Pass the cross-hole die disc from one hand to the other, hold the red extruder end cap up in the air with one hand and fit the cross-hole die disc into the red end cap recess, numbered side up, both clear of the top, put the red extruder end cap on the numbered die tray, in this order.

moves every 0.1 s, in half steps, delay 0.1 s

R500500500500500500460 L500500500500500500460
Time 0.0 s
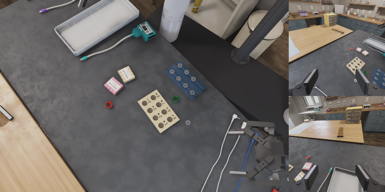C569 R444653389461554426416512553085e525554421 L558643269416554508506494600086e666554312

R508502485498498494460 L498510507499506498460
R521506465496496487460 L496524516499514496460
R533510441495492481500 L494536523499520496500
R545514425492490473500 L493542527499524496500
R551516415493490469460 L491544527499526496460
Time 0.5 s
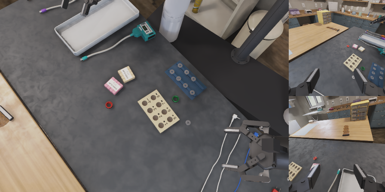C569 R450654379471555422416524548071e525554421 L557648273419556517518495598075e663554308

R552514412493488469460 L492544529499528498460
R552514412491488469465 L494544529499528498471
R552514412491488467500 L494546529500526500500
R554514414491488467500 L492544531501526502500
R551514415491490469500 L492544529502526501500
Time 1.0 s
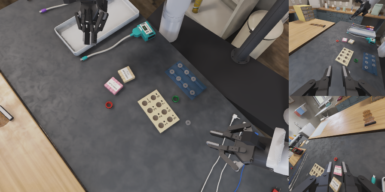C569 R464658354498554416423553536016e519555418 L555661282427557537542495591024e652558294

R550514413491490469500 L494544529503528503500
R552514412491488467500 L494546529504528505500
R552514412491488467500 L492544529504526505500
R550514413491488469500 L492544529504526507500
R550514413489488470500 L492544529505526509500
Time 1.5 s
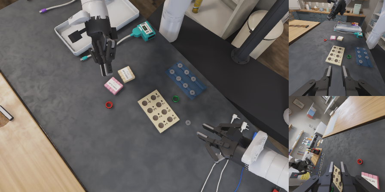C569 R479662329523544413441577524015e503560410 L553673290437553556564496576024e640567278

R551512415489490470500 L493544527505524509500
R551512415491490469500 L494542529505522509500
R550514413491488467500 L494544531504520507500
R547514416489488470500 L492546529504516505500
R545512423490490472500 L491544527504510505500
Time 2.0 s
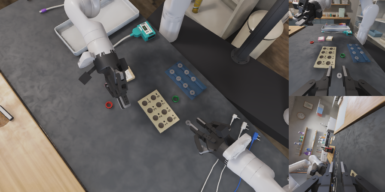C569 R493666305544527414465593511015e484571395 L551686298447546571580499560024e628580263

R536510438493492477500 L494538524501506504500
R525506456495496483500 L495528518
R513502473495498491500 L497518511500500500500e484510501
R506504486497500497500 L500510506
R500500494498500499500 L499504504
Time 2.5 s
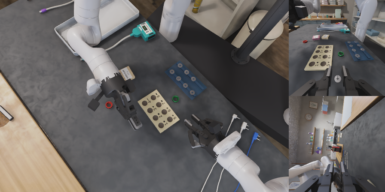C569 R501668292553514416481598505015e474583383 L549694303449544574582500557024e621588258

R501500498 L498502501
hold
hold
hold
L504516499
L506532498
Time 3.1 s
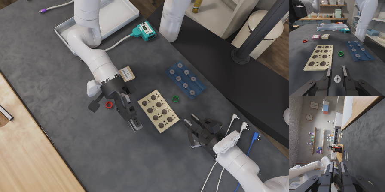C569 R501668291553513416481598504015e473584382 L549695303449544574582500557024e620588258

L505532496
L501520498
L500514500
L500510500
hold
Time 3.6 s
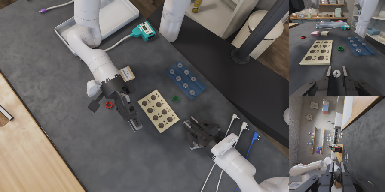C569 R501668291553513416481598504015e473584382 L550701303448544574582500557024e618593255

hold
hold
L500506500500500500492
hold
hold
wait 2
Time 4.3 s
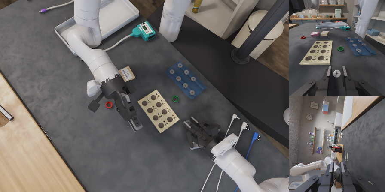C569 R501668291553513416481598504015e473584382 L550701303448543574582500557024e618593254

L500506500498500499492
hold
hold
hold
hold
R504502499 L498482499
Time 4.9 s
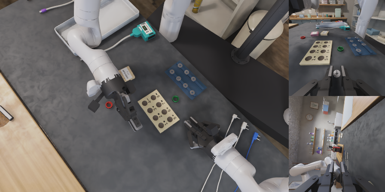C569 R501668291553513416481598504015e473584382 L550701303449544574582500557018e618593254

R510504497 L495458495500498500500
R512504499 L480446489501486502500
R510504497 L466452483504474505500
R510504497 L457456479507468509500
R512504499 L454458476507466509500
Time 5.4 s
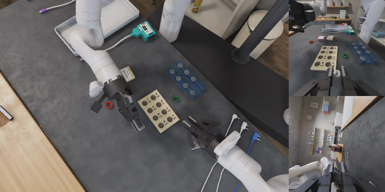C569 R503669291553513416481598504015e474584381 L546691301441542568576501565018e623586258

R508504500 L453460474505466509500
R508504498 L453460474505466509500
R510502497 L456464475504466507500
R508502498 L458464477504466507500
R506502498 L461466480504468507500
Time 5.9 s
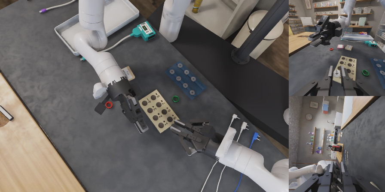C569 R506670290553513416481598504015e474585380 L533680294419534548552502586018e628581262

R508504500 L461468480504470507500
R510504499 L463470481504472505500e478482548
R508502498 L470474483504476505500e474482553
R504502499 L475478486502480506500
R504502499 L485486490501488504500
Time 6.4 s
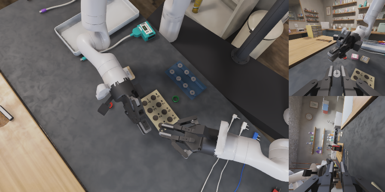C569 R508671290553513416481598504015e474585379 L523672288408528526527500596018e625576271

L491492496501494502500
Le494496514
R500500500
hold
L500500500
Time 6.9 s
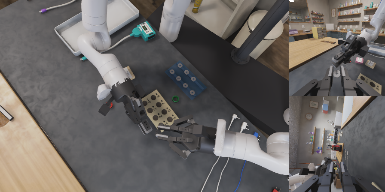C569 R509671290553513416481598504015e474585379 L520670287406526521521500598018e623575275

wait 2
R512500499
R524500495
R526502495
R516504498
hold
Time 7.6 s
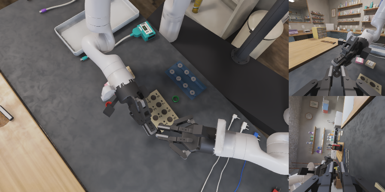C569 R512671289553513416481598504015e475585377 L520670287406526521521500598018e623575275

R504500499
R500500500
R500500500500500500485
hold
hold
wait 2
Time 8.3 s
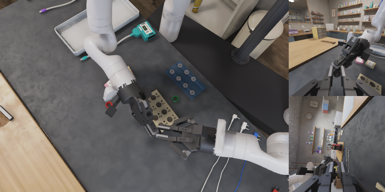C569 R514672289553513416481598504015e475585377 L520670287406526521521500598018e623575275

hold
hold
hold
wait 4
R502496499
hold
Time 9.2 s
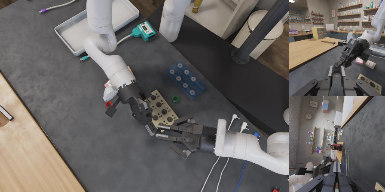C569 R514672289553514416481598504000e475585377 L520669287406525521521500598018e623575275

hold
hold
L500504500499498498520
hold
hold
hold
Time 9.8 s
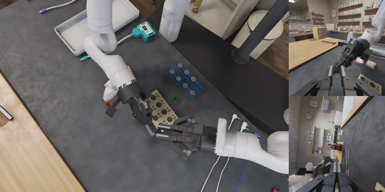C569 R514671289553514416481598504000e476585377 L520669287405526520521500598022e623575276

hold
hold
R487500504 L508504500
R465496510501500504500 L523512500499502498500
R441492519503500512500 L508524512498502494500e483502515
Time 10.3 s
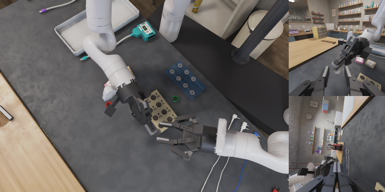C569 R512671289553514416481598504000e475585377 L522670287406526520521500598038e623575276

R427492529506500521500 L464532533497500490500e451506547
R414494535506500529500 L432536555499502488500e432510574
R414492535507498531500 L425538552498502486500e431512586
R412490535507500531500 L424538555496500487500e441514577
R410490536507500531500 L423538557496500487500e447518575
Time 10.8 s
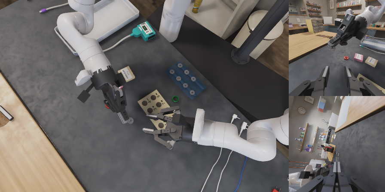C569 R490669298548530417458591509000e480577387 L509680297409536522523500597038e610577288

R410492536507500533500 L423538557496500487500
R410492536509500533500 L424540555496500485500
R414492535506500529500 L426538554496500487500
R422492533506500527500 L431534551496500487500
R435494527507500523500 L444528543497502488500
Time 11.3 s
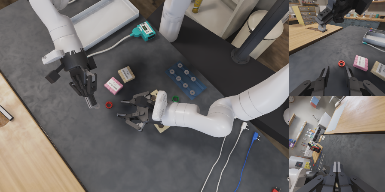C569 R465666308536548420434574514000e485571395 L488691312415548521524500597038e597584303

R455494517505500517500 L459518530496500493500
R472498510503500510500 L474514518
R485498506500500506500 L487506514499500498500e493508498
R492500502 L493502504e498504492
hold
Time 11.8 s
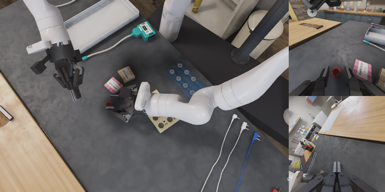C569 R456665312530554421425564516000e486570397 L480695318418553520524500597038e592589307

L499500504
hold
hold
hold
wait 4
L492514500
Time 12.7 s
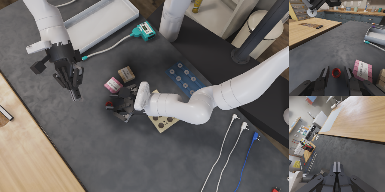C569 R456665312530554421425565516000e486570397 L480695318418553520524500597038e592589307

L484526502
R498502501 L488530503
L496516499
L499508498
L502506499
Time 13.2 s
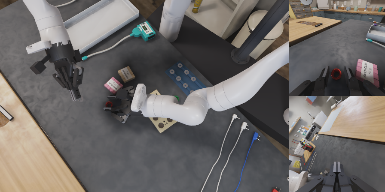C569 R455666312530554421425565516000e486570397 L477700319418553521524500597038e588593308

hold
L500500500500500500478
hold
hold
hold
hold
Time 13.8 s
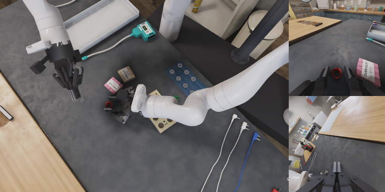C569 R455666312530554421425565516000e486570397 L477700319418553521524500597037e588593308

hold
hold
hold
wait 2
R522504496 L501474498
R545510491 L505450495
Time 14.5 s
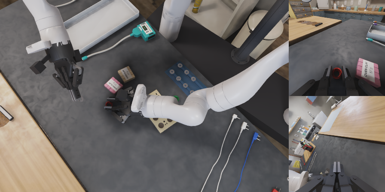C569 R456666312530554421425564516000e486570397 L478700319418553521524500597025e588593308

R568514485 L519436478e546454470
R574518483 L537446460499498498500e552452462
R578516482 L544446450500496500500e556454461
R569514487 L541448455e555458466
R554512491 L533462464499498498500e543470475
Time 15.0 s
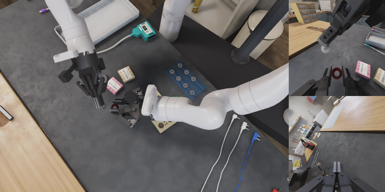C569 R475670308530554421425565515000e493566396 L485684310417553519522500598025e600582301

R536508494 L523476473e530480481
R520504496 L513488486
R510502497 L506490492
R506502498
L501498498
